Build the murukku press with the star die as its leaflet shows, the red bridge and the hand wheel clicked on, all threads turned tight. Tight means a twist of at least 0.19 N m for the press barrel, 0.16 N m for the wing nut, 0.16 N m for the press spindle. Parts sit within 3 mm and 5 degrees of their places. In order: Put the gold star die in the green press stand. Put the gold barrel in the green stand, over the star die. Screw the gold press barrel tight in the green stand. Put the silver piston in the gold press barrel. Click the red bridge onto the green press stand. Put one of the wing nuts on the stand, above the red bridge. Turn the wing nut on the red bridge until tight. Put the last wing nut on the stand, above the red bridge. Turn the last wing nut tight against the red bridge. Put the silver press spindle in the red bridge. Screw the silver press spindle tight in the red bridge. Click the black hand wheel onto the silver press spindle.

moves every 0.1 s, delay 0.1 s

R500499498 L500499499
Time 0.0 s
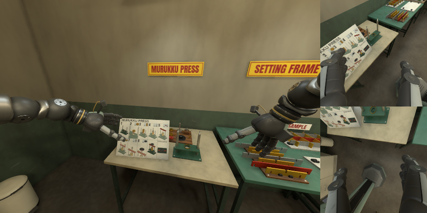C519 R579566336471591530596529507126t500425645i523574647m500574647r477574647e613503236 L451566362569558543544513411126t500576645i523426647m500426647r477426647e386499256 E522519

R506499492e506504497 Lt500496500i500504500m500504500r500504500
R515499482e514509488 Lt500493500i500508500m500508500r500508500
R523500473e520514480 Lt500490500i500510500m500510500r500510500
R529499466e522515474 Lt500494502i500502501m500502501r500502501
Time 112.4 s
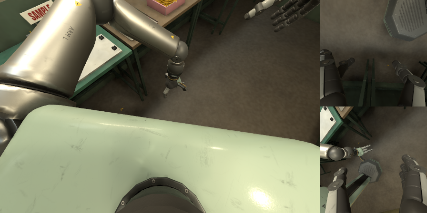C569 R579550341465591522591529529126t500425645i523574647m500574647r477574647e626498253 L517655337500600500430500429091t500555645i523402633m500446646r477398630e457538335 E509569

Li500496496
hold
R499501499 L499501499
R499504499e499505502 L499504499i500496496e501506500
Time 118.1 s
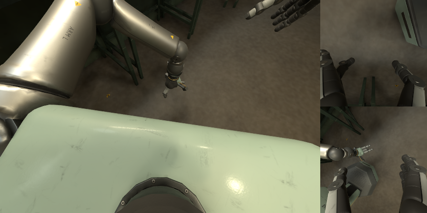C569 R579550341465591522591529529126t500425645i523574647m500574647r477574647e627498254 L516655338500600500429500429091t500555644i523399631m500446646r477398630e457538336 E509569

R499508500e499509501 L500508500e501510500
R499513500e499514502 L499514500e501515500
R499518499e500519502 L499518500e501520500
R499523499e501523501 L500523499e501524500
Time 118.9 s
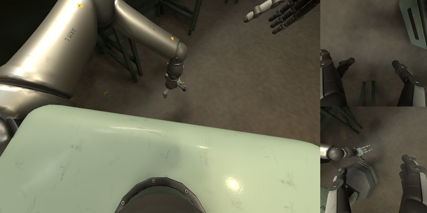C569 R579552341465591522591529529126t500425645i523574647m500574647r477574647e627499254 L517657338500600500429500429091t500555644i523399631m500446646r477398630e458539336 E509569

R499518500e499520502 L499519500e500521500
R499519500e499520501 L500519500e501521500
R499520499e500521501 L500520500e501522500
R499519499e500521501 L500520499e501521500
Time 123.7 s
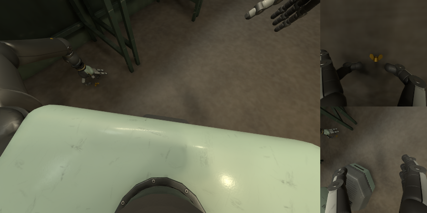C569 R579549342465591522591529529126t500425645i523574647m500574647r477574647e627498254 L373676372500600500433500425047t500533629i523398630m500468630r477398630e380558311 E509569

L498499500500500500500
L499499500
hold
hold
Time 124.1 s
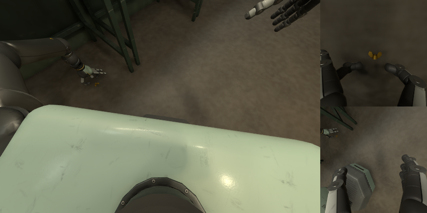C569 R579549342465591522591529529126t500425645i523574647m500574647r477574647e627498254 L372676372500600500433500425047t500533629i523398630m500468630r477398630e380558312 E509569

hold
hold
hold
L501498500
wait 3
L502505498500499500500
L504512496
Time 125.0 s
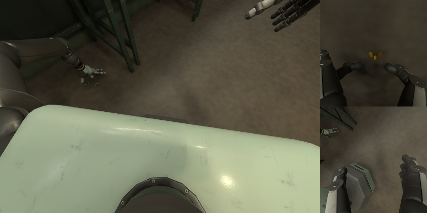C569 R579550342465591522591529529126t500425645i523574647m500574647r477574647e627498254 L372675372500600500433500425047t500533629i523398630m500468630r477398630e380558312 E509569

L504516495500499500500
L503516496
L501514497500499500500
L500510499
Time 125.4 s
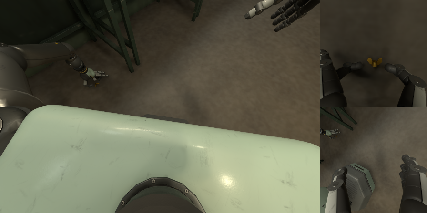C569 R579550342465591522591529529126t500425645i523574647m500574647r477574647e627498254 L374682371500600500434500424047t500533629i523398630m500468630r477398630e381562312 E509569

L501505500
hold
hold
hold
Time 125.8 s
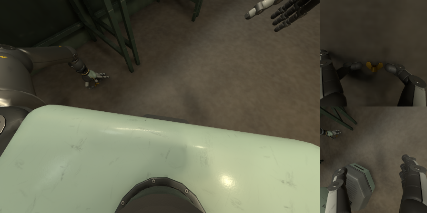C569 R579550342465591522591529529126t500425645i523574647m500574647r477574647e627498254 L374685370500600500435500424047t500533629i523398630m500468630r477398630e383564313 E509569

L500499500
L500501500
L500503500
L500504500
L500503500
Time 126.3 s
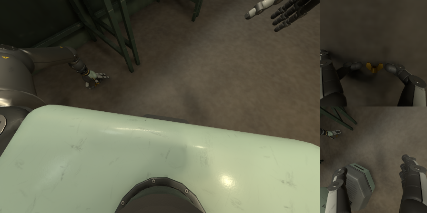C569 R579550342465591522591529529126t500425645i523574647m500574647r477574647e627498254 L374686370501600500435500424047t500533629i523398630m500468630r477398630e383565313 E509569

L500503500
L500503500t500501501
L500499500t500501501
Lm500500501
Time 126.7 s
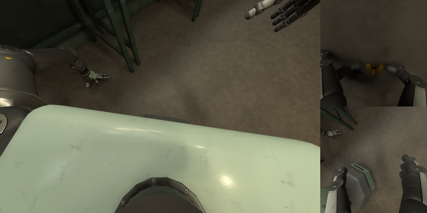C569 R579550342465591522591529529126t500425645i523574647m500574647r477574647e627498254 L374687370500600500435500424047t500533629i523398630m500468630r477398630e384566313 E509569

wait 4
Lt500498500m500502500
Lt500496500m500505500
hold
Lm500505500
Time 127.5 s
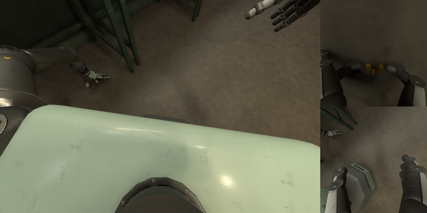C569 R579550342465591522591529529126t500425645i523574647m500574647r477574647e627498254 L374687370500600500435500424044t500532629i523398630m500470631r477398630e384566313 E509569

Lt500495500m500505500
Lt500494500m500505500
Lm500503500
Lt500499499m500503499r500500499
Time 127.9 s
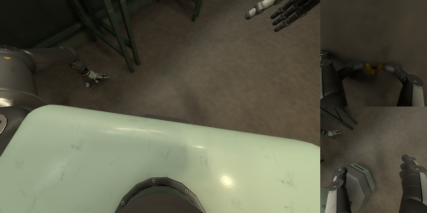C569 R579550342465591522591529529126t500425645i523574647m500574647r477574647e627498254 L374687370500600500435500424035t500528629i523398630m500475631r477398630e384566313 E509569

Lt500498499i500503502m500505498r500503503
Li500506505r500506505
L500500500t500497499i500507505m500506498r500506505
Lt500496498i500505504r500506505
